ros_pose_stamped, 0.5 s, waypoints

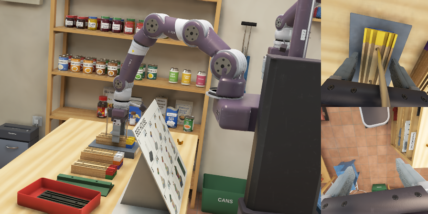R 345 -59 357, 0 0 -100, 0 100 0, 94. L 270 562 62, 0 1 -100, -99 16 0, 72. Base. Camera -1407 432 611, 97 -2 -24, 1 -99 10
right_pose: {position: {x: 0.3453, y: -0.0586, z: 0.3566}, orientation: {x: 0.000, y: -1.000, z: 0.001, w: 0.001}}
right_gripper: {position: 0.0940}
left_pose: {position: {x: 0.2697, y: 0.5618, z: 0.0619}, orientation: {x: -0.647, y: 0.763, z: 0.004, w: 0.002}}
left_gripper: {position: 0.0723}
base: {forward: 0.0000, left: 0.0000, turn_left: 0.000}

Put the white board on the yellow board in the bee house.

right_pose: {position: {x: 0.3452, y: -0.0586, z: 0.3566}, orientation: {x: 0.000, y: -1.000, z: 0.000, w: 0.000}}
left_pose: {position: {x: 0.2596, y: 0.5625, z: 0.1961}, orientation: {x: -0.647, y: 0.763, z: 0.005, w: 0.003}}
